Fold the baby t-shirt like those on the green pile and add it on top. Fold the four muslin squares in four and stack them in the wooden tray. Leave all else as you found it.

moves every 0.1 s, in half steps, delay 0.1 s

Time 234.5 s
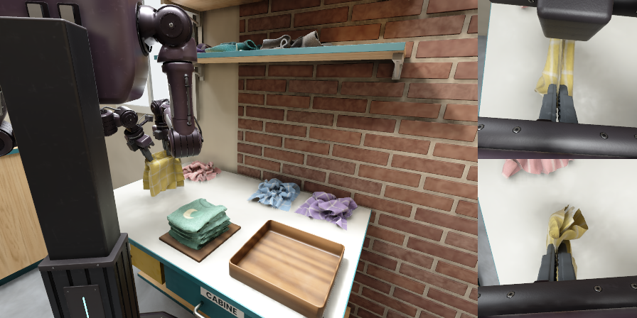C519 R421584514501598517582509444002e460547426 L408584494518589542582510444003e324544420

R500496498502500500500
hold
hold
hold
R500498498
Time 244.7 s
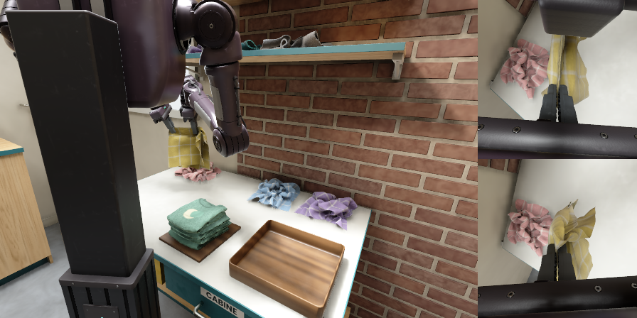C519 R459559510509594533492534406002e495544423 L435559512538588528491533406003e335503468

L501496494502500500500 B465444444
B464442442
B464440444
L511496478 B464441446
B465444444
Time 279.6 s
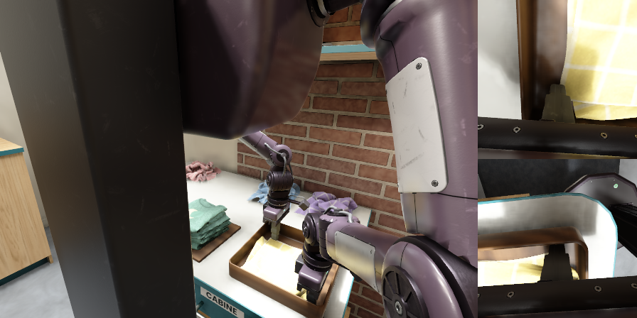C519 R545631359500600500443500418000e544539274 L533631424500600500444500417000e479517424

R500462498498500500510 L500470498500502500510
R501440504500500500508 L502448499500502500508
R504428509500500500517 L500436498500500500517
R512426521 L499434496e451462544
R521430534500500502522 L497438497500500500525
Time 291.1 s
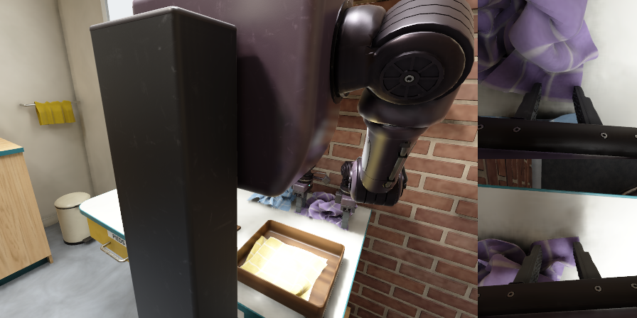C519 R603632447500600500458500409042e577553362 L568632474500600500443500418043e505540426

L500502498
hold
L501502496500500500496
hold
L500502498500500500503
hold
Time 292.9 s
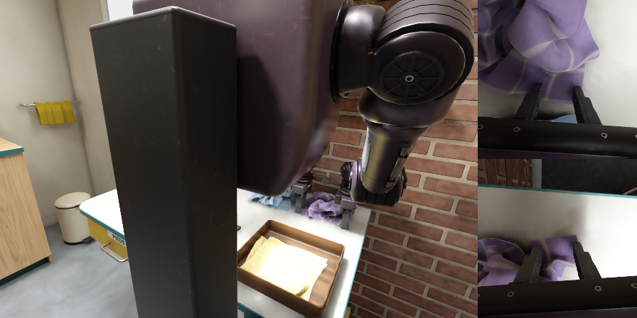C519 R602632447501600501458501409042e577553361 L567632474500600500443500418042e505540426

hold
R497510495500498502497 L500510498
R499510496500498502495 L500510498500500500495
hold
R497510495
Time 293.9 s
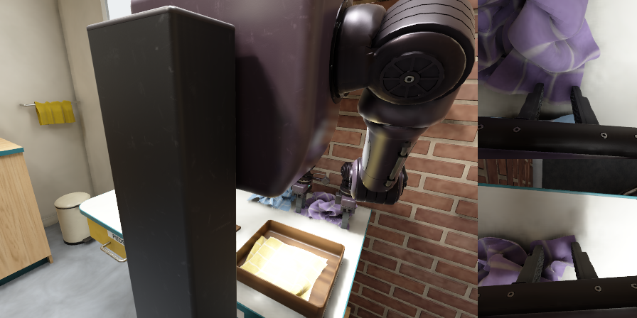C519 R603632447500600501459501409037e577553362 L567632474500600500443500418033e506539426

hold
R497510495
hold
hold
R497510493498500500495 L500510498500500502496
hold
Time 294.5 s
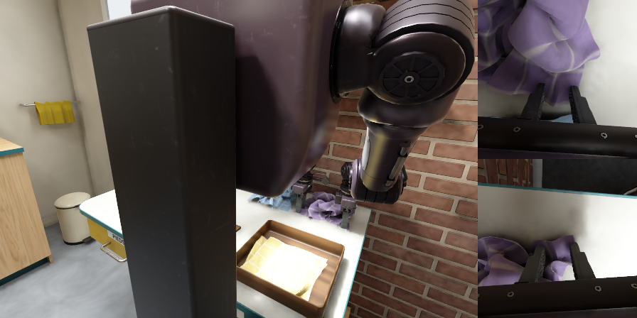C519 R603632447500600501459501409029e577553362 L567632474500600500443500418033e506538426

hold
L499510496
L499510496500500500500
hold
R497510493500500502496 L499512496500500500496
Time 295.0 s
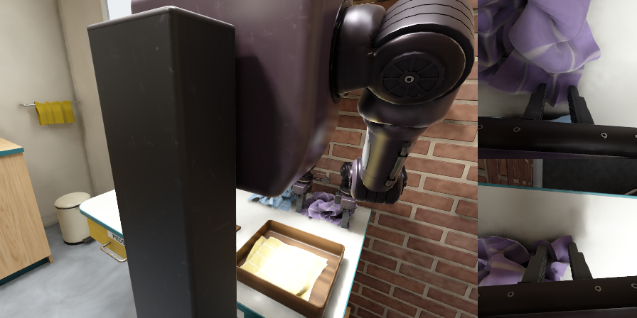C519 R603632447501600501459501409029e577553362 L567632474500600500443500418029e506539426

hold
R497508493
L499510496
R497510493
hold
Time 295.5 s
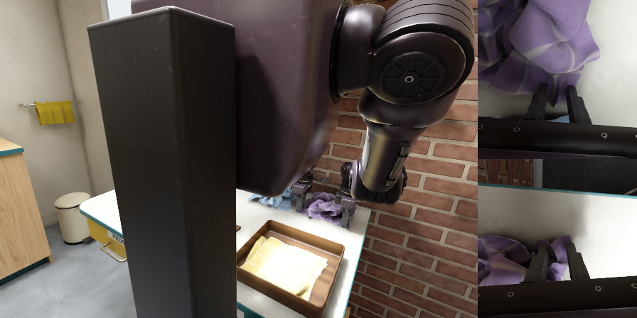C519 R603632447500600501459501409025e577553362 L567632474500600500443500418026e506539426

L499512496
hold
R497510493498500501496 L499512496500500502495
hold
hold
L499510496500500500500
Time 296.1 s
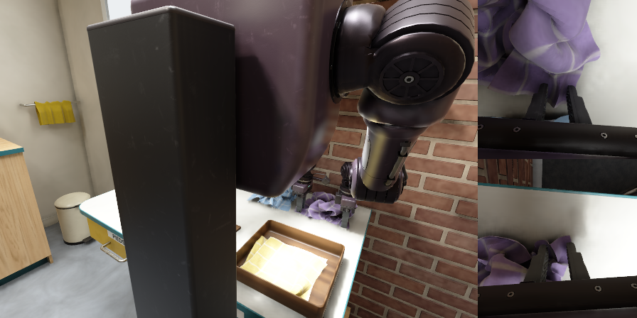C519 R603632447500600501459501409025e577552362 L567632474500600500443500418026e506539426

hold
L499512498
R496508491500500502496 L499512498500500500496
hold
R497510493 L499512496
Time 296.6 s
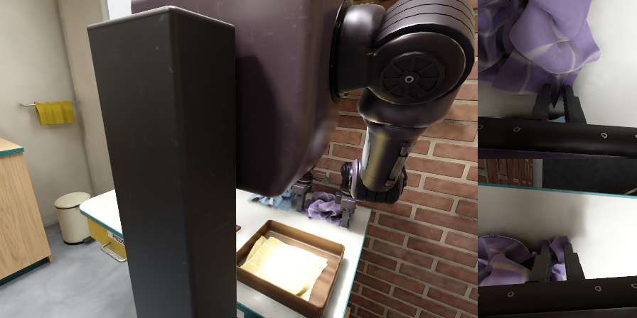C519 R603632447500600501459501409017e577553362 L567632474500600500443500418017e506539426

hold
R497510493498500500495 L499512496500500502496
hold
R497508493
hold
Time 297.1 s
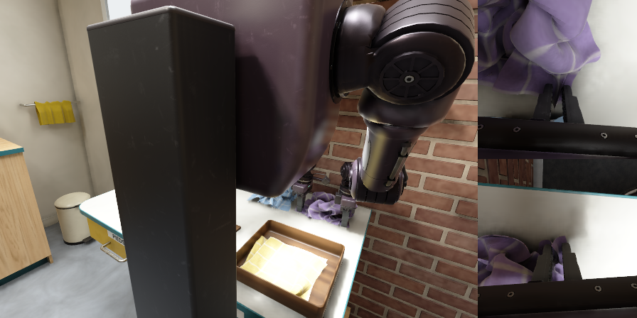C519 R603632447501600501459501409012e577553362 L567632474500600500443500418013e506538426

R497508493500500502494 L499512496500500500493
R497508493500500502494 L499512496500500500493
R497510493 L499512496500500500495
hold
hold
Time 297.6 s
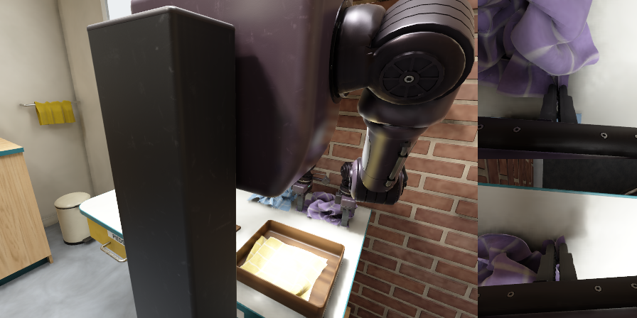C519 R603632447501600501459501409004e577553362 L567632474500600500443501418002e506539426

hold
hold
hold
hold
hold
hold
R497508493
hold
R497510493
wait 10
R497508493
hold
R497510493
hold
L499510496
hold
L499512498
hold
hold
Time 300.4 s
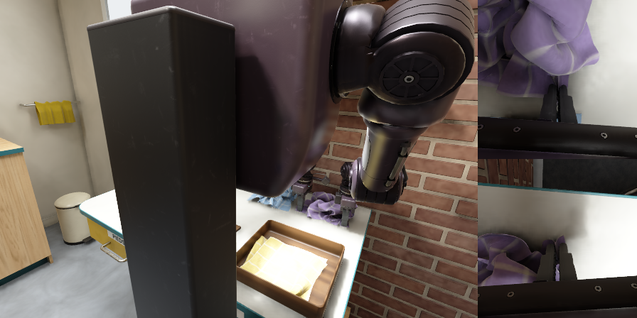C519 R603632447501600501459501409004e577553362 L567632474500600500443500418002e506539426

hold
hold
hold
R497508493
hold
R497510493 L499512496
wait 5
R497508493
hold
hold
R497510493
hold
hold
hold
hold
R497508493
hold
hold
hold
R497508493498500501497
hold
hold
hold
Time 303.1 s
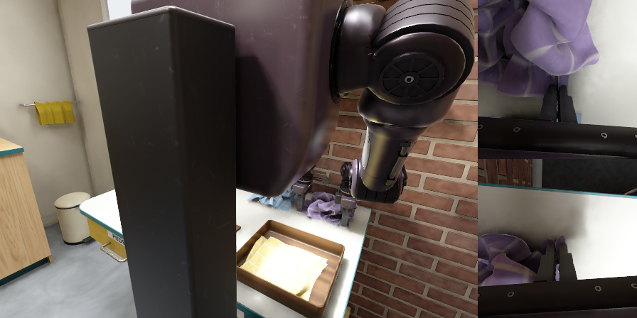C519 R603632447501600500459500409003e577552363 L567632474500600500443500418002e506539426

hold
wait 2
R497492493504506499500 L497492495502500499500
R498470491507510497500 L496472491505500497500
R496446489509514496500 L491448488508500494500
R497432485513518495500 L485432484510498492500
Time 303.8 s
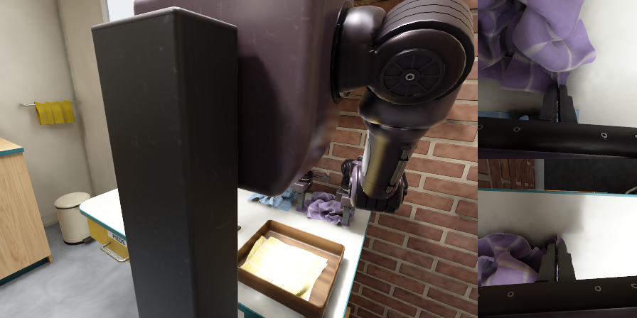C519 R603627447503600503454504411002e576556359 L567628473502600503443504418002e501544426

R497430479513518495500 L481428483512500493500
R497432477513516495500 L484430482514500493500
R500434475514510493500 L482436481514500493500
R499438469514502491500 L480438481514500491500
R496440462514500491500 L476440478514500491500
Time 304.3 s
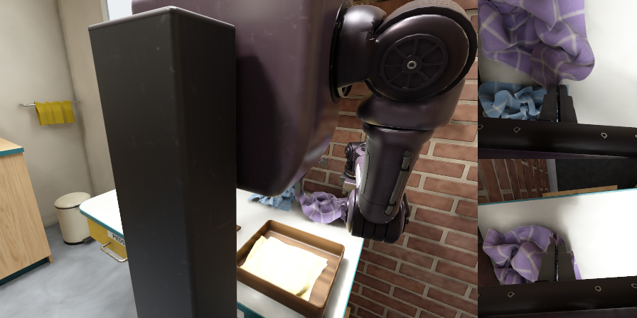C519 R602608441511598516444519419002e569563346 L562608468511598516445519419002e488556418

R496440456514500491500 L471440475514500491500
R497438452514500491500 L469440474514500491500
R497440452514498491500 L469442476514500491500e474528436
R498440456517498490500 L469444476514498491500
R499438459517500490500 L470442477517498490500
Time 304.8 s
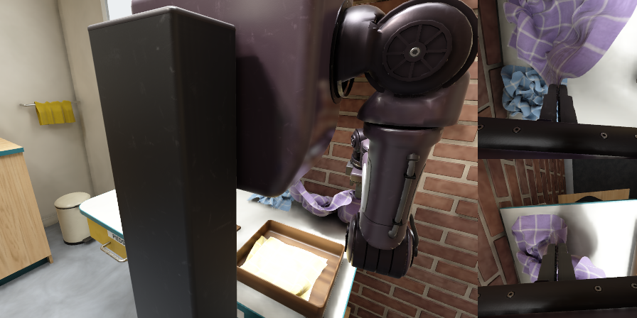C519 R601590428520593530447536423002e563568330 L553590462520593529447536423002e482564402

R499436459519500490500 L472442479519500488500e461516454
R499436459519500488500 L472442479519502488500e457514457
R499436459519500488500 L472440477517500488500e461510456
R501436459519498490500 L475442476517500488500e467508457
R504446466516498491500 L480454479515500489500e472506463
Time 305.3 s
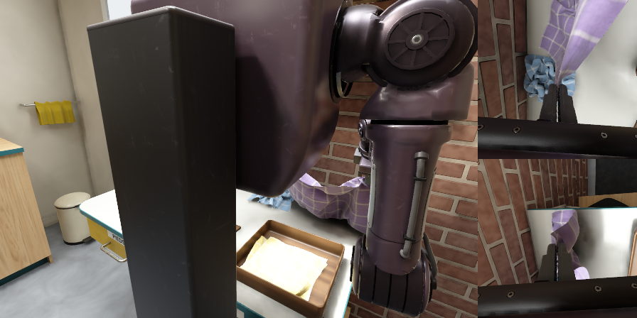C519 R601573416531584545452555431002e559569315 L543573456531584545453554430002e473568392

R503460476514498493500 L487468485510500492500e472504469
R504476491 L498484491505500497500e481502475
R504490499 L505498495e491502477
R506494501502500500500 Le498502475
hold
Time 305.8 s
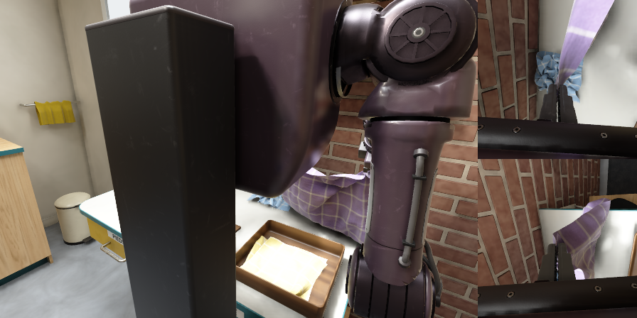C519 R600566412534579551455561435002e555568309 L539566454534579550455561434002e467569391

hold
R504494501
R504486501e569490506 L507494496e498494475
R504472501e569476506 L507480497e498480475
R504458501e566462507 L507466496e502466474
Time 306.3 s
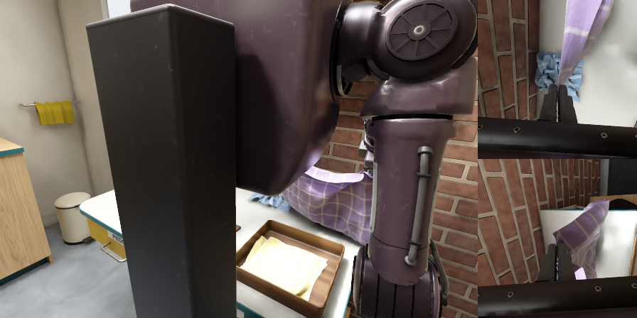C519 R601565412535579550455561435002e556567308 L540565454534580550455561434002e467568390

R504446501e565458513 L507456496e510460467
R506444501e564458515 L507454496e512460466
R506450501e567458511 L507458496e505462470
R506456501e569458506 L507462496e500462475
R504456501e569458504 L507464496e500462475
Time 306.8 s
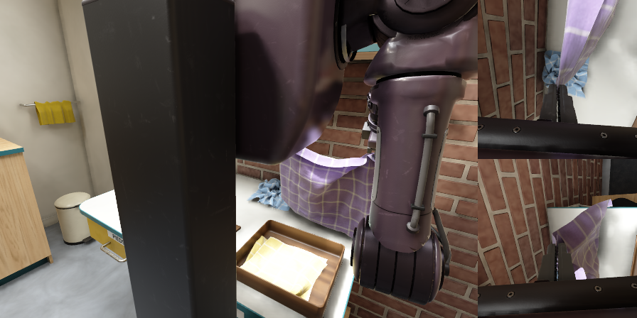C519 R601552412535579550455561435002e555557309 L540552454534580550455561434002e470557389

R504456501e569458506 L507464496e500462473
R504462501e572458500 L507470496e490462479
R504476501e575464495 L509486496e480470487
Re572482498 L509498496e488488483
Le498502473
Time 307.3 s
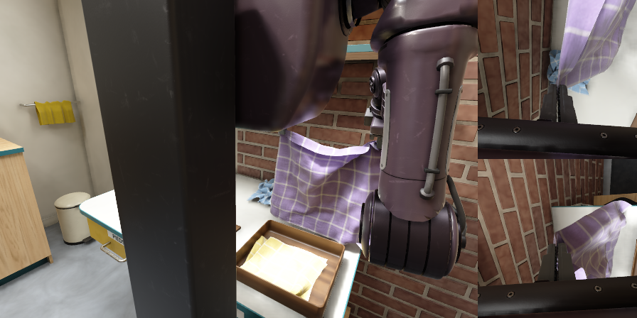C519 R600544412535579550455561435002e556546308 L539544454534580550455561434002e467547391

hold
R506492501
hold
R506488499 L505498497500500498500
R509482498504498501500 L500492500
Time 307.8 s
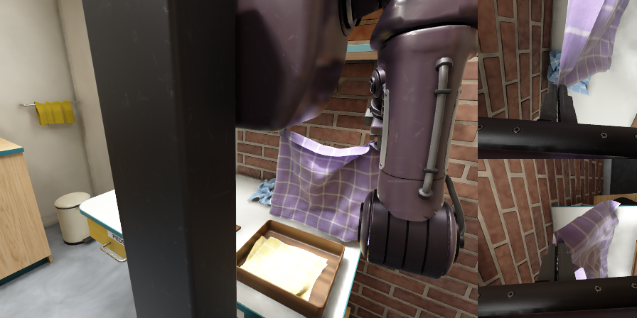C519 R601544412535579550455561435002e555546308 L540544454534579550455561434002e467547391

R513474495504498499500 L497484503502502499500
R518468494504498499500 L493476504503502497500
R520464492504498499500 L488472507505500497500
R520462492504498499500 L488472507
R520464492504496499500 L492476506502500499500
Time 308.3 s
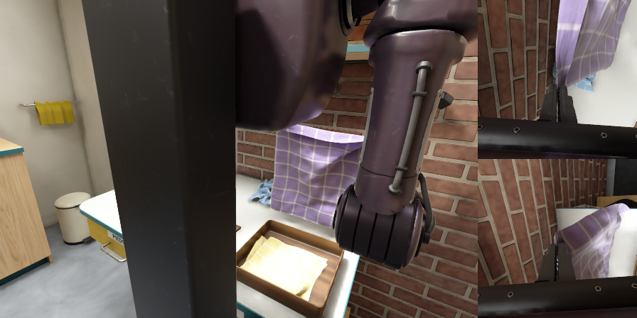C519 R604538410536577552456563436002e550547313 L536538457536577552456563436002e471547386

R518472492502496499500 L497480503502500499500
R515478495503496497500 L500488502502500499500
hold
L507500497
R507494497
